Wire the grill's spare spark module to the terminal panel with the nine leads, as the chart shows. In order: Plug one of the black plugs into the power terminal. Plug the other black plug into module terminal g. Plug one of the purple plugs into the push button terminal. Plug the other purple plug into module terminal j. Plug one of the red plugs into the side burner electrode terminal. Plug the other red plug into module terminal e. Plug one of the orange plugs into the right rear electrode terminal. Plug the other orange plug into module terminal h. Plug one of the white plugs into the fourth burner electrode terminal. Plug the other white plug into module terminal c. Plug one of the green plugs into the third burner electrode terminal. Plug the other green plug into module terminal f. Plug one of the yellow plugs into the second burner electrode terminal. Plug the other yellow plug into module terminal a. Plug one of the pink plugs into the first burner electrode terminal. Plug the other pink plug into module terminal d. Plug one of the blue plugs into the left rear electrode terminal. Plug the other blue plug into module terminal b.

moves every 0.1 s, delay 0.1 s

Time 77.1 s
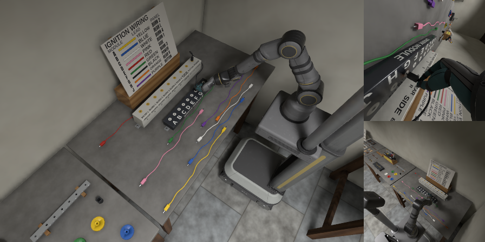C559 R525734450431550553441505419000t513533605i514547605m505537562e612644426

Rt502517494m500500497
R500503500t502517493
R501507500t501518492i500482492m500500497
R501510501
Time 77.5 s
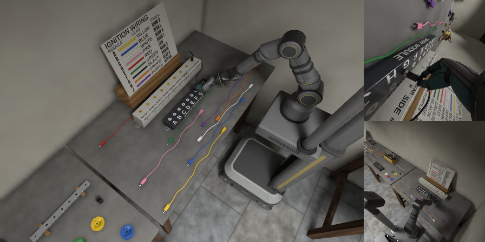C559 R525734450431549553441504419000t514535605i518548606m505537558e612644426

R501512501m500500497
R500513501t504517493
R501514501
R502514501m500500498
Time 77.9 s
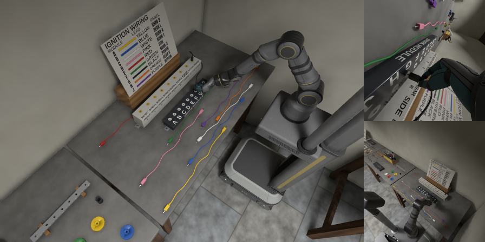C559 R525735450430549553441504419000t509536604i513548606m505537555e610645426

hold
hold
R503513502
R504513502
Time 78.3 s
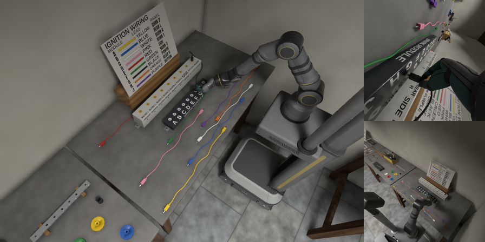C559 R525736450430548553441503419000t509536604i513548606m505537553e610645427

R504514502
R504516502
R504517502
R504518502
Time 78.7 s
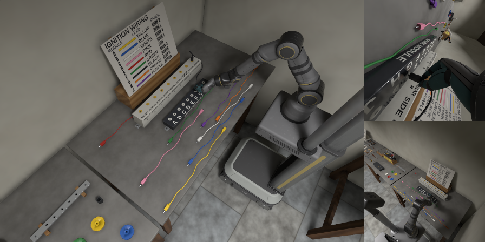C559 R525736450430548553441503419000t509536604i513548606m505537553e610645427

hold
hold
hold
R502508500
R501502500
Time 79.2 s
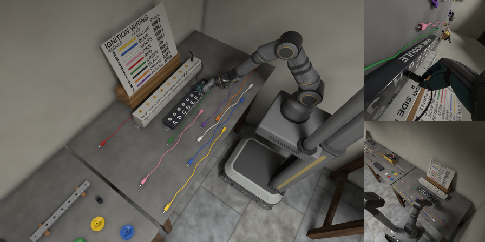C559 R525737451430548553441503419000t509536604i513548606m505537553e609646427

R501498500
R501496499
R501496499
hold
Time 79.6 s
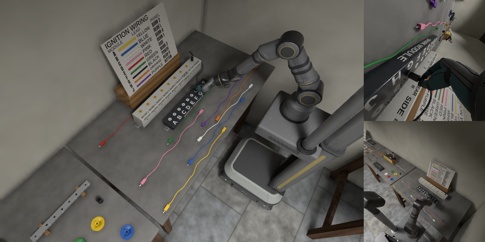C559 R525736451431550553441504419000t511536604i514547605m505537553e611645426

hold
R501499500
hold
hold
hold
R501499500
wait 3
Rm500501499
Rt502513495i502487495m500501500
R501498499t501500499i500498498m500501503
R501498498t501488500i500509500m500499507
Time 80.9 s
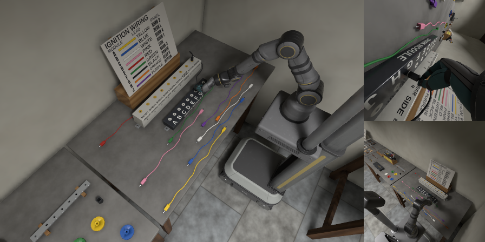C559 R525736451431550553441505419000t512536604i513547605m506538553e611644426

R501498498t500484500i499512500m500499508
Rt500484500i499513500
Rt500491500i500507500m500499503
Rt500497500i500502500m500500501
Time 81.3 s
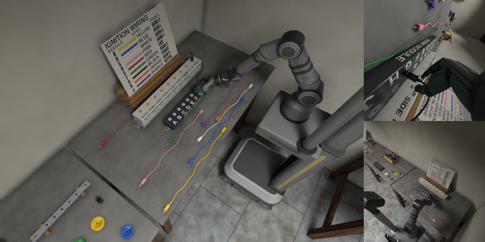C559 R525735450431550553441505419015t513520604i513559605m506537561e611644426

Rm500500501
R501499500t500501500
R503497499
R507493496
R512488492
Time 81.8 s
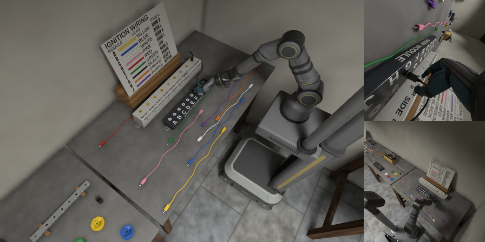C559 R526735450431550553441505419016t513519604i513559605m506537562e612644426

R518482486
R525476481
R528474478498501500500
R527475477495502499500
